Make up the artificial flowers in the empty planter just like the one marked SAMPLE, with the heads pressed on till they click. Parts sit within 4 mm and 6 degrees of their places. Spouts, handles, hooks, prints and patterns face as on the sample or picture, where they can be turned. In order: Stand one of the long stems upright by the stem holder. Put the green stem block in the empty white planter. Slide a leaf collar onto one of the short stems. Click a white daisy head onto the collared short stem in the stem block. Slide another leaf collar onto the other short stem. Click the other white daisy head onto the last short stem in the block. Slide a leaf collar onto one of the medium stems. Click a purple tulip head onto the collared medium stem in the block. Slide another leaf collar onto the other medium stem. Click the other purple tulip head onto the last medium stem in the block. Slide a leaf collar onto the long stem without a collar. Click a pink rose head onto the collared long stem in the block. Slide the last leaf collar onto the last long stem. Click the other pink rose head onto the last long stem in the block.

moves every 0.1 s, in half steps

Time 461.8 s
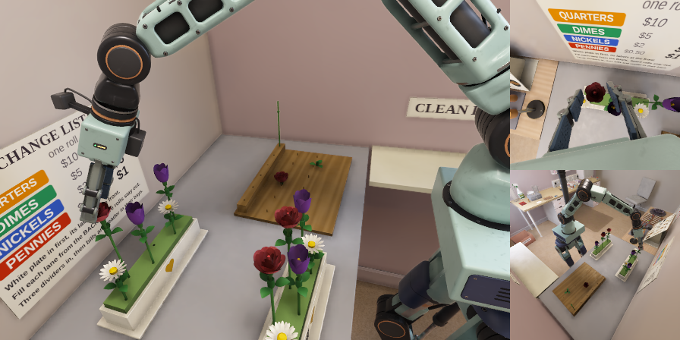C533 R423582361453588501493496600055e538491373

R542458543500496497500
R564476566500494497500
R573492577501494496500
R576502580501494493500
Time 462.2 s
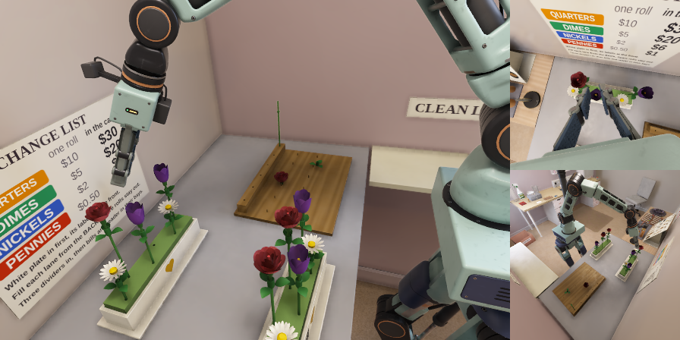C533 R435575373454589500490495599019e550484378

R574512578501494493500
R574516578500494494500
R576518577500492494500e551488537
R574522578501492493500e548492537
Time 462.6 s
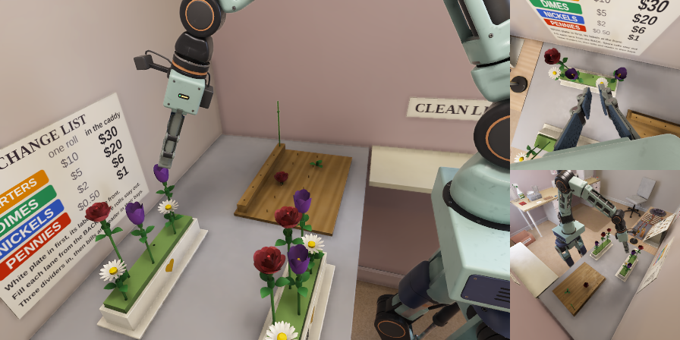C533 R452578390458591498484495599019e562480385

R573524580501492493500e544494533
R573526577501492493500e541496530
R571526576501492493500e539500531
R573528577501492493500e538502533
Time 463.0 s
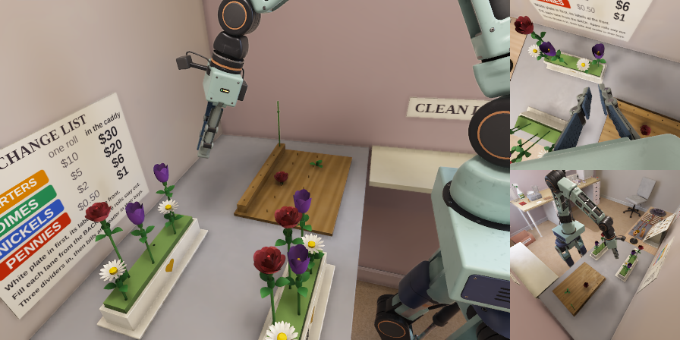C533 R468583406462592497478495597019e571479392

R573530577501492493500e535504533
R574532576501492493500
R571532576501490493500
R571532576501490493500
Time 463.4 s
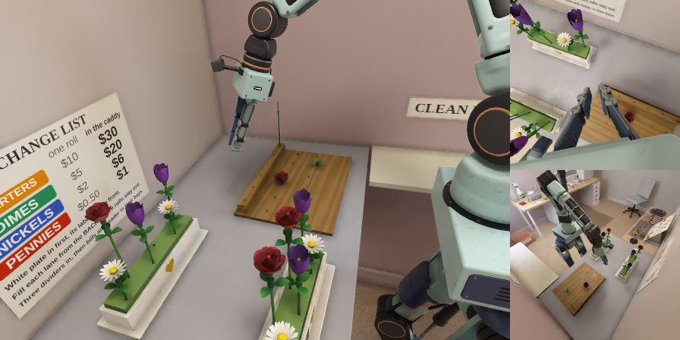C533 R484590423466594495471495596019e579480400

R571534576501492493500
R571536576501492493500
R571538576501492493500
R570538574503492494500
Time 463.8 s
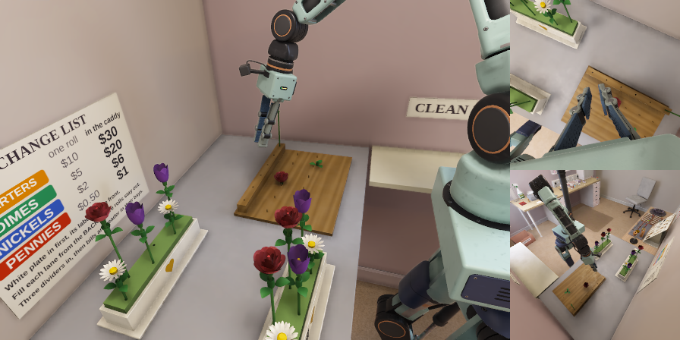C533 R500598439471595493465496593019e586484408

R573540574503490494500
R573540574500492494500
R570542574500492494500
R569544573500492494500e529538544
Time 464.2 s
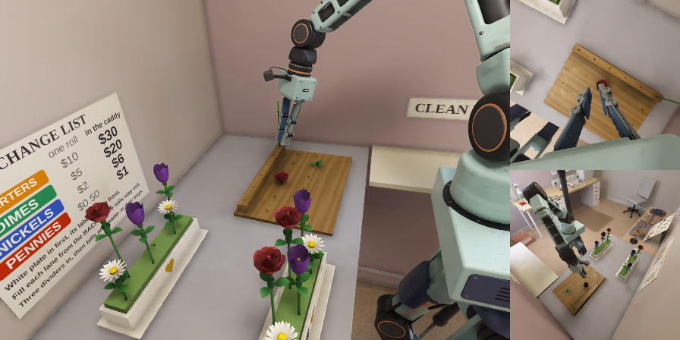C533 R516606455475596491458497591019e592490416

R567546571500492494500e529542544
R570548571501492496500
R567550569501494496500
R566554567501494496500
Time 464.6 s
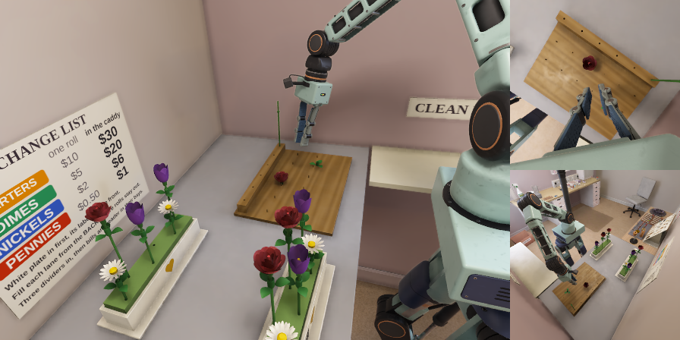C533 R531617470479597490453499588019e598500426

R560560564501494496500
R555562556501496496500
R542558543501496496500
R528552531
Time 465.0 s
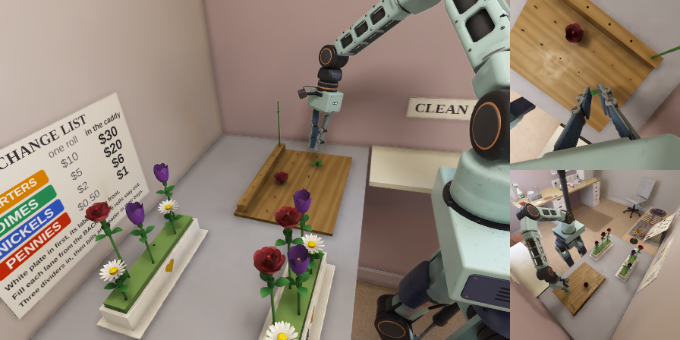C533 R543630482482598489449500586019e602511434

R513540516501498499500
R504526504
R500512500
hold
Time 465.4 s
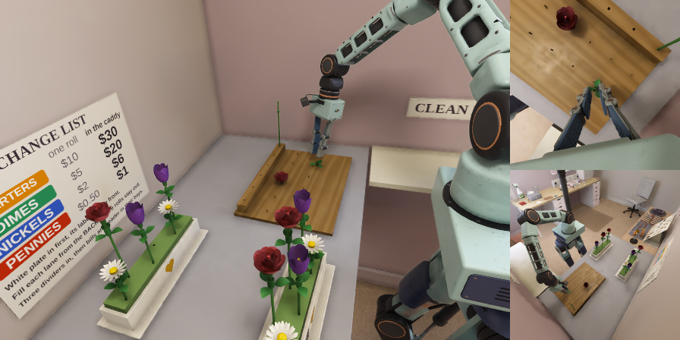C533 R545636484482598489448500586019e601516436

hold
hold
hold
R500510497
R501522496
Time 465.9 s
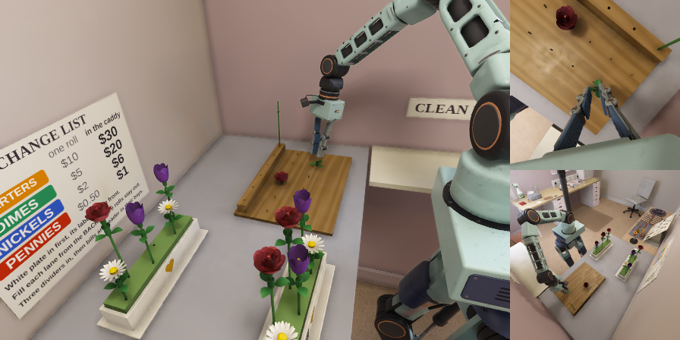C533 R545637483482598489448500586019e601516436

R500530497
R499532499
R500526500
R500518500
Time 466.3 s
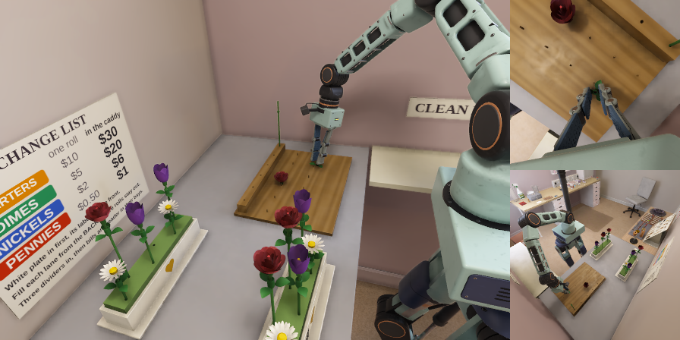C533 R545643483482598489448500586019e601519438

R500508500
hold
hold
R500500500500500500481
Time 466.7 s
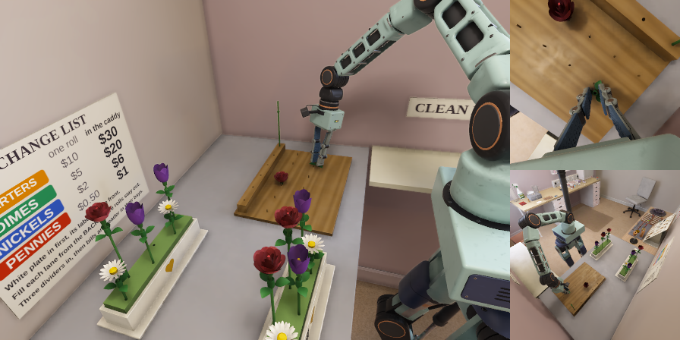C533 R545644483482598489448500586019e600520438

hold
hold
hold
hold
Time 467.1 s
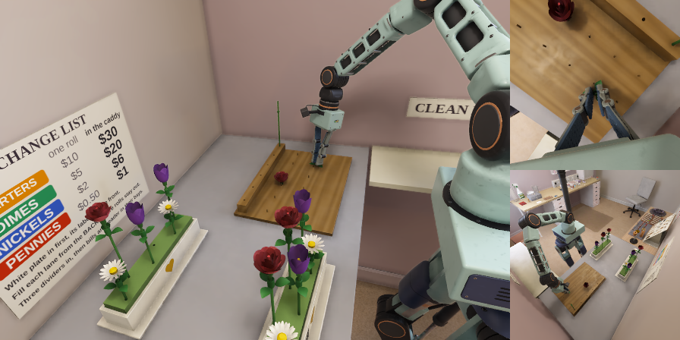C533 R545644483482598489448500586011e600520438

hold
hold
hold
R500482500
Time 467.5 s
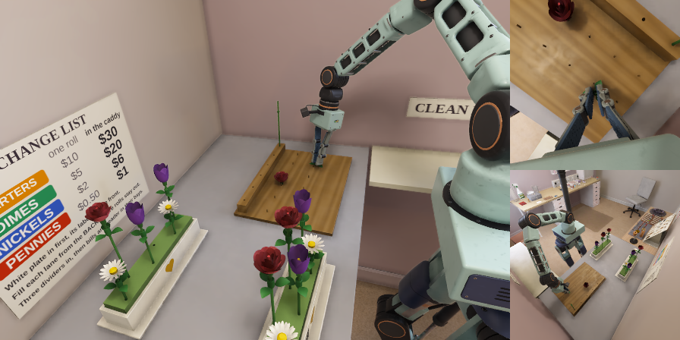C533 R545644483482598489448500586010e600520438

R499462501500504500500
R493438504501516499500
R487426507500528497500
R481424513499532496500
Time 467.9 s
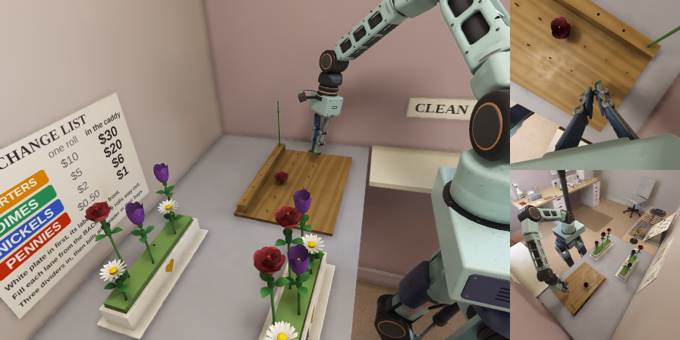C533 R543630484482598492462500592010e600512434

R477426517499536496500e483464477
R476432518500538497500
R476438518501538499500
R474444517500536497500
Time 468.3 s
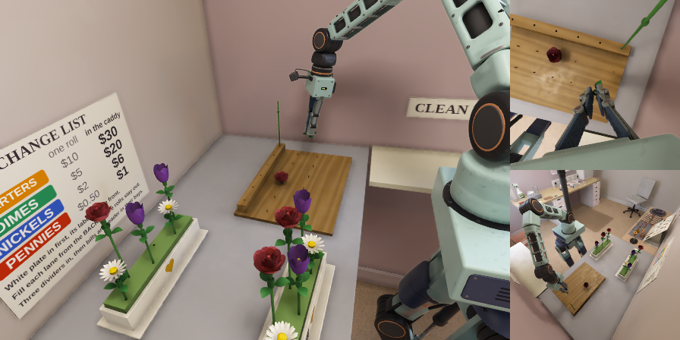C533 R538616488483599497489501599010e595504429

R473446521500536497500
R472446522501536499500
R473448521501538501500
R473450521501538501500
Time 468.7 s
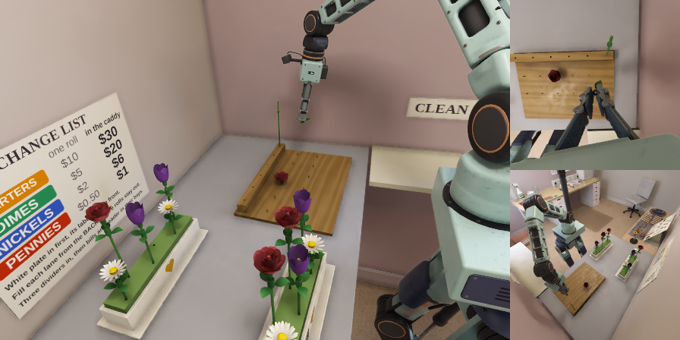C533 R532604493484599503517500599010e589500425

R470450524501536501500
R467450524501536501500
R467450524501538501500
R466450528501538501500
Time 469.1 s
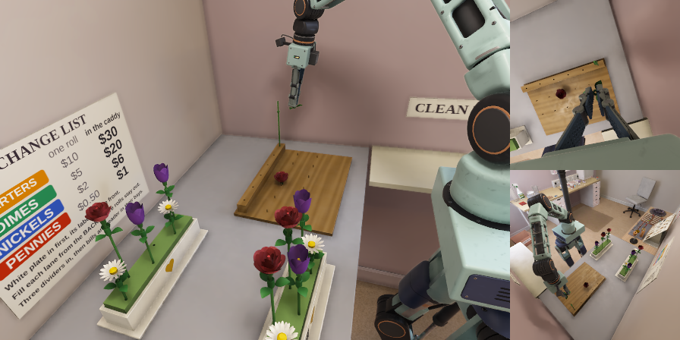C533 R525593498485599508544500590010e583498423

R462450529501536501500
R457452534503534503500
R456456535503534503500
R459480532501530504500
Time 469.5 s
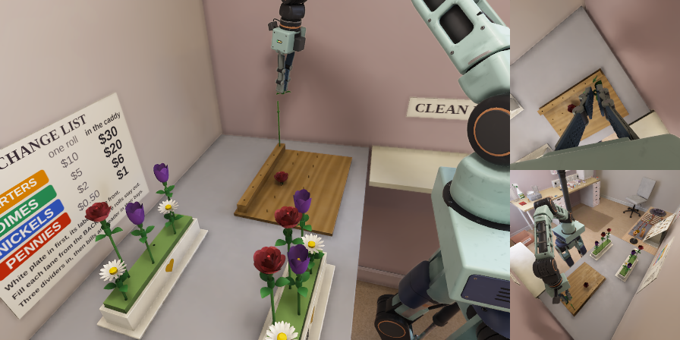C533 R516583506486598513566500575010e574502423

R463504528501522504500
R480520517501512501500
R493520507501506501500
R501512501
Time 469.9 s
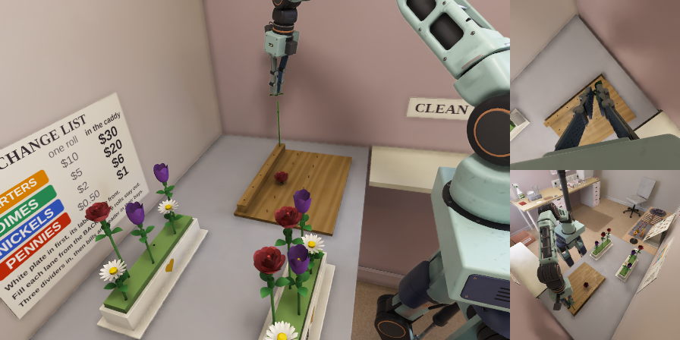C533 R513587509485598514572500569010e570507425

R503504500500500500500
hold
hold
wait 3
R500502500
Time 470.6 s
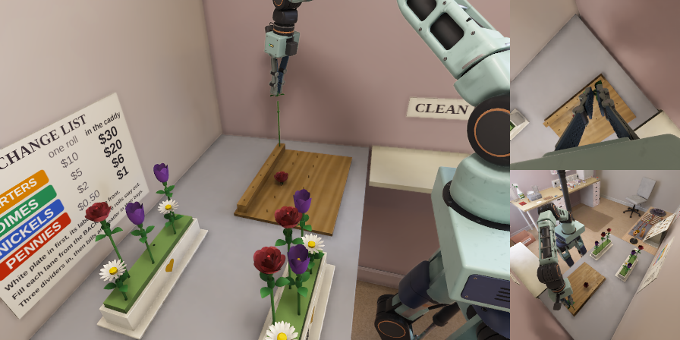C533 R513587509486598514572500569010e570507425

R501504499
R501508496
R501508496
R503508497
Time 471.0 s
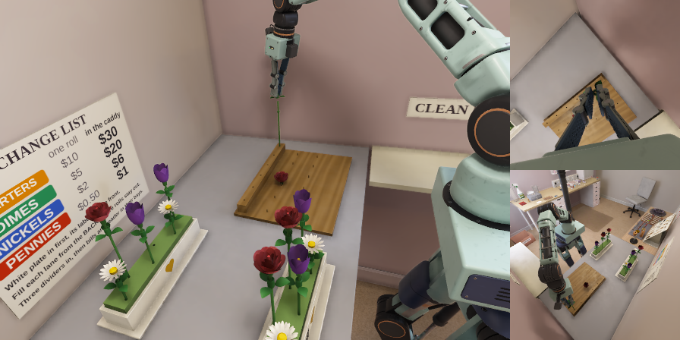C533 R513589508486598514572500569010e570506425

R501506499
R501508499
R501508499
R500508500
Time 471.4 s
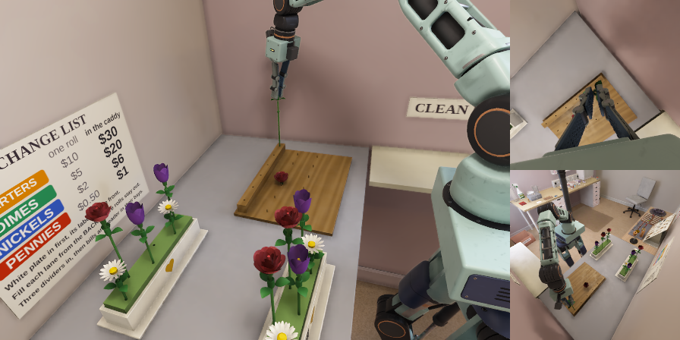C533 R513590508486598514572500569010e570506425

R500508500
R500510500
R501512501
R500512503
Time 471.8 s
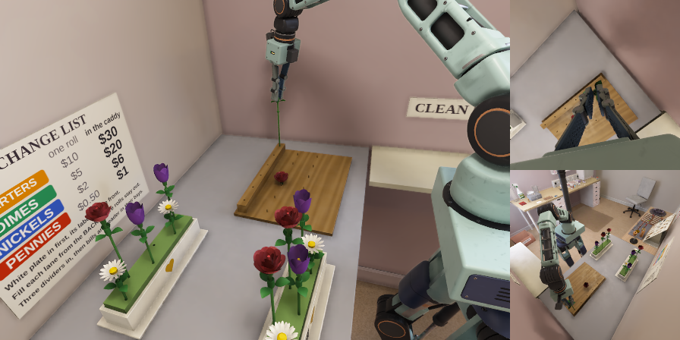C533 R513593508486598514572500569010e570507425

R500512503
R499512501
R500512500
R500512503
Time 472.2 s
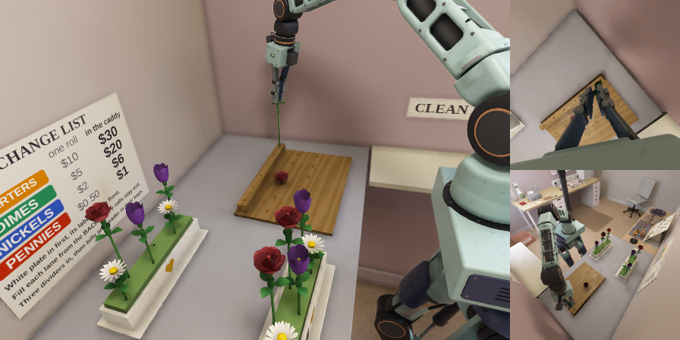C533 R513595508486598514572500569010e570507426

R500512503
R500512503
R500512503
R500512503
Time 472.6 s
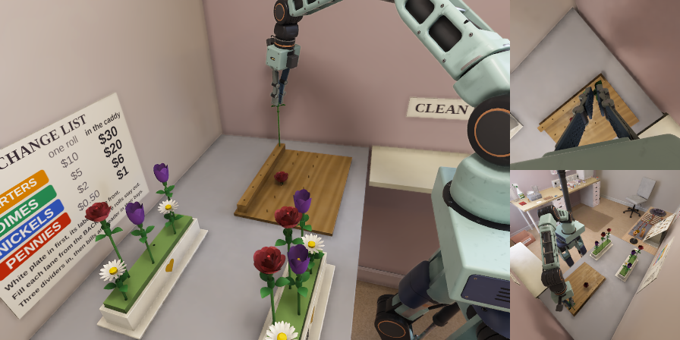C533 R513597509486598514572500569010e570509427

R500512503
R500512503
R500512503
R500512503
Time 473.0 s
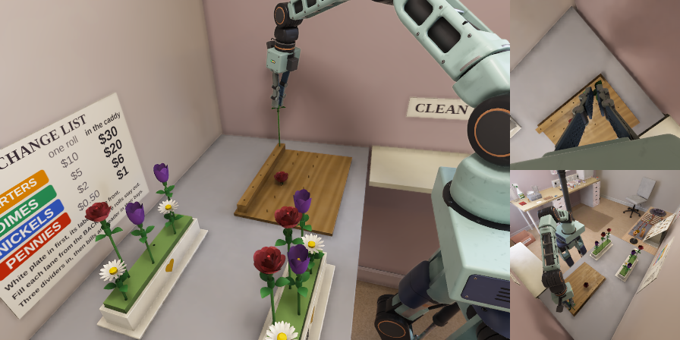C533 R513599509486598514572500569010e570510427

R500510503
R499510501
R499512501
R501512501
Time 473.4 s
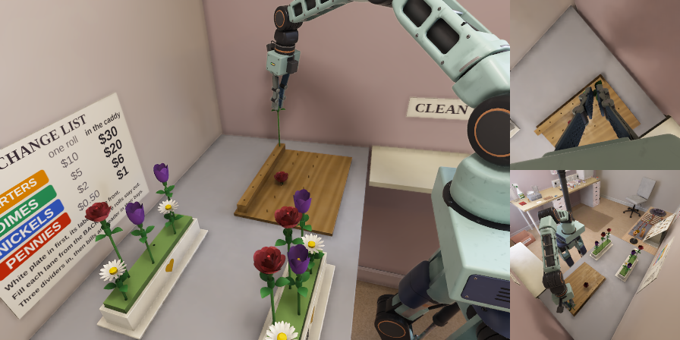C533 R513601510485598515572500569010e569511428

R501512501
R501514501
R499514501
hold
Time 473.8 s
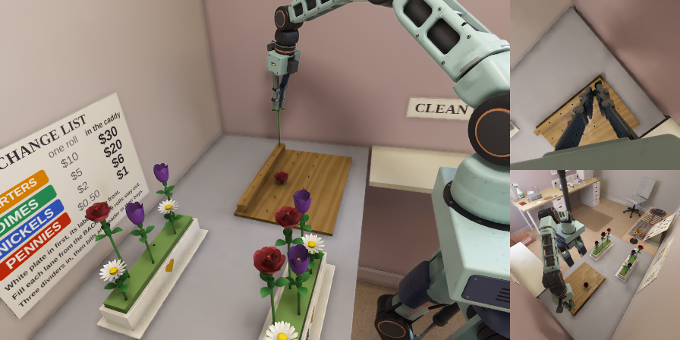C533 R513601510485598515572500569010e569511428

hold
hold
R500508500
R500502500499500499510
R500502500500500500509
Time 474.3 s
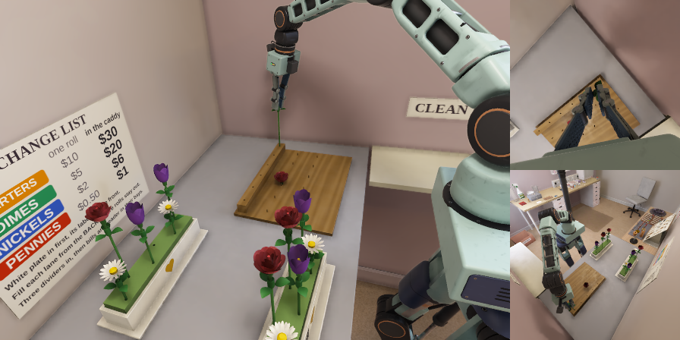C533 R513601510486598514572500569016e569511428

hold
R500500500
hold
hold
hold
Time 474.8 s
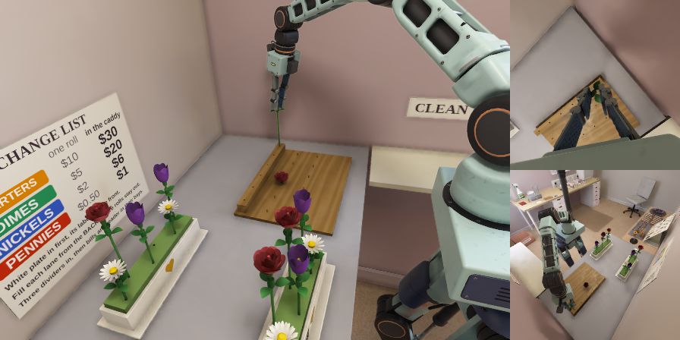C533 R513601510485598515572500569019e569511428

R500484500
R499466499
R500448497500498500500
R500446489499494501536
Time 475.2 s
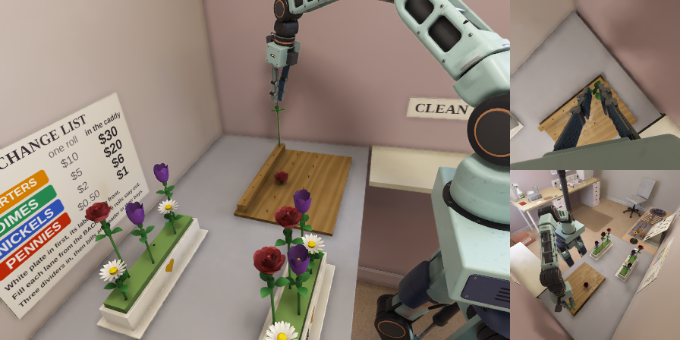C533 R513593509485598514571500570019e570509427

R500468458499486504500e533456479
R502496422500476508500
R501524409501470510500
R501542412501466510500
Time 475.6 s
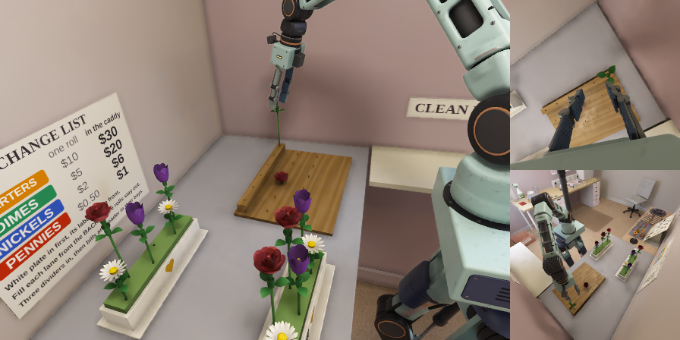C533 R513594493477597512557503582056e578497421

R501552421500464511500
R502552428500466511500
R502552431503466511500
R501556432503466511500
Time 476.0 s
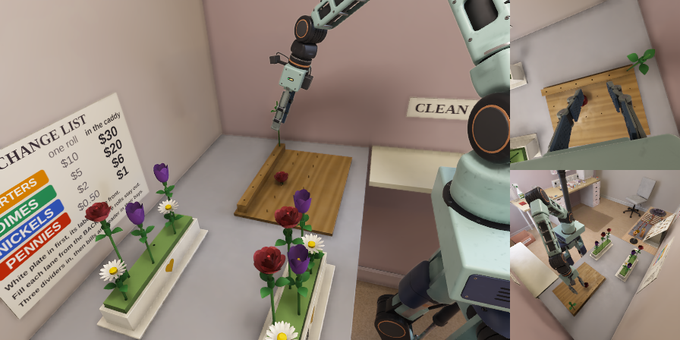C533 R513605477466594507533505594055e587493419

R502560434504466513500
R502564436504468513500
R502570436506468514500
R502574442507472513500
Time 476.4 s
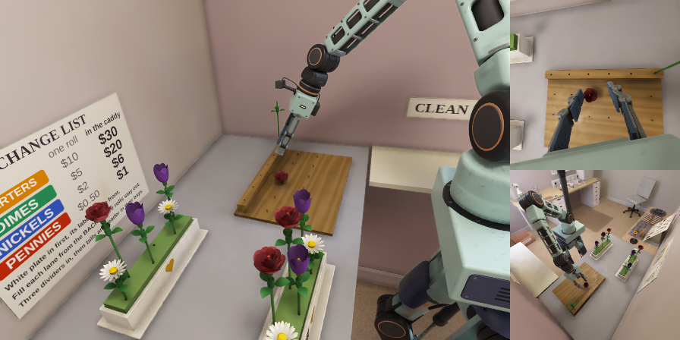C533 R513620464456590502509503600055e596497423

R502568456504478510500
R499558470501484507500
R500542486501490504500
R501526496
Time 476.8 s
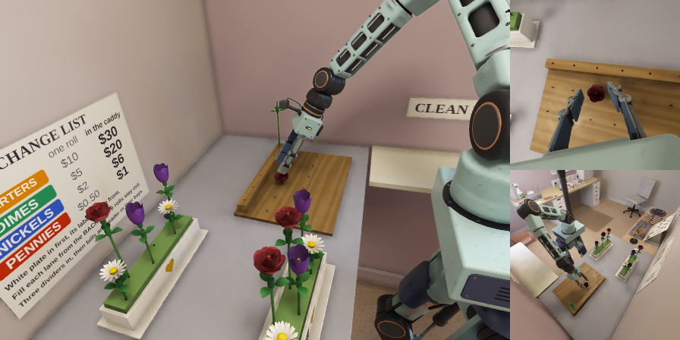C533 R513631458452588499498501600055e600505430

R501512499
R500504500500500500500
R501500501
hold
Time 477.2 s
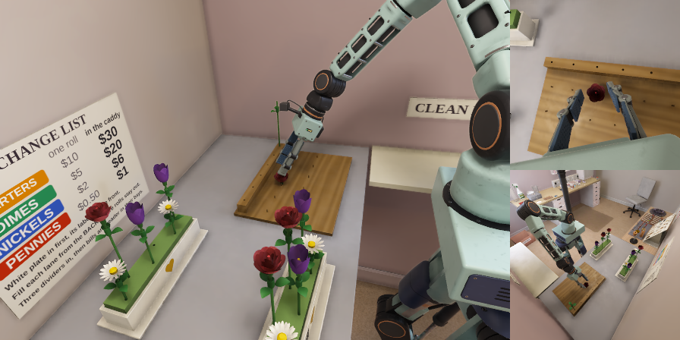C533 R513632458452588499498500600055e600507430

hold
hold
R499514499
R497528497
R496536499
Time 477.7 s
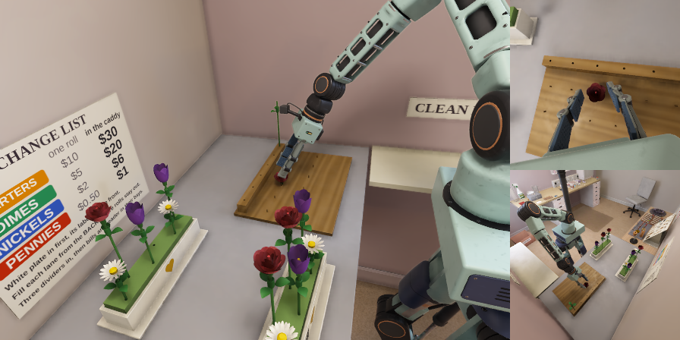C533 R513635458452588499498501600055e599508432

R497536500
R500532500
R501524499
R500512500
